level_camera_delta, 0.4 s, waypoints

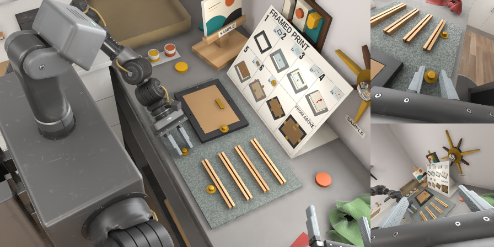R 315 826 378, 4 14 99, 96 27 -8, 110. L -6 1137 761, 51 59 -63, -77 -1 -64, 32. Base. Camera 1165, 0 80 60, 100 0 0

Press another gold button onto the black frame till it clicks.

R500500500 L500500500501500499468 B500500500
